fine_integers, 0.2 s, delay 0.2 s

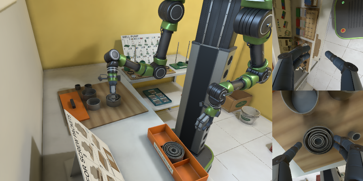R 466 -301 872, 0 0 -100, -59 -81 0, 85, tips 0 -52 146, 12 51 147, -12 50 147. L 218 183 779, 44 -11 -89, -86 22 -46, 40, tips 0 29 145, 12 -28 147, -12 -28 147. Base. Camera 1026 439 1450, -62 -60 -51, -71 70 4
46618,-30145,87241,29824,-9769,87,8522,0,-5188,14606,1152,5054,14730,-1151,5034,14748,21782,18338,77862,-17159,22176,-5349,3954,0,2869,14539,1151,-2795,14676,-1152,-2795,14676,0,0,0

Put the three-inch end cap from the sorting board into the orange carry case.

46608,-30228,87092,29824,-9769,88,9995,0,-5862,14568,1152,5764,14687,-1151,5825,14680,21785,18334,77862,-17155,22169,-5368,3936,0,2894,14543,1151,-2763,14685,-1152,-2763,14685,14,-15,-1
